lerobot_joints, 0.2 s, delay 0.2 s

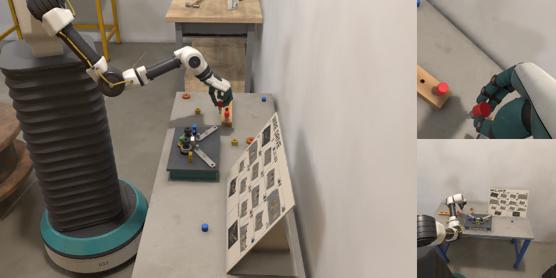R joints 26 14 83 5 -72 13, 574 -350 939, 0 1 -100, 97 -26 0, 13, tips 15 33 124, 24 63 126, 5 60 125, -10 41 57, -22 41 52. Torso joints 443. Base. Camera 89 -1609 1696, 27 78 -57, 94 -33 0
{"j1.pos": 25.6, "j2.pos": 13.6, "j3.pos": 82.9, "j4.pos": 5.0, "j5.pos": -72.2, "j6.pos": 13.2, "grip.pos": 14, "thumb_x.pos": 15.2, "thumb_y.pos": 33.1, "thumb_z.pos": 123.9, "index_x.pos": 23.6, "index_y.pos": 62.9, "index_z.pos": 125.5, "middle_x.pos": 5.5, "middle_y.pos": 59.8, "middle_z.pos": 124.9, "ring_x.pos": -9.5, "ring_y.pos": 41.0, "ring_z.pos": 57.5, "little_x.pos": -21.6, "little_y.pos": 41.1, "little_z.pos": 51.9, "t1.pos": 443.2, "forward.pos": 0.0, "left.pos": 0.0, "turn_left.pos": 0.0}

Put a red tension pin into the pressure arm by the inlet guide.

{"j1.pos": 18.2, "j2.pos": 23.6, "j3.pos": 89.3, "j4.pos": 14.7, "j5.pos": -71.6, "j6.pos": 14.7, "grip.pos": 0, "thumb_x.pos": 17.2, "thumb_y.pos": 50.6, "thumb_z.pos": 118.2, "index_x.pos": 22.4, "index_y.pos": 53.2, "index_z.pos": 122.4, "middle_x.pos": 5.8, "middle_y.pos": 52.7, "middle_z.pos": 121.8, "ring_x.pos": -10.5, "ring_y.pos": 41.6, "ring_z.pos": 56.8, "little_x.pos": -21.3, "little_y.pos": 41.1, "little_z.pos": 51.8, "t1.pos": 443.2, "forward.pos": -0.1, "left.pos": -0.1, "turn_left.pos": 0.0}
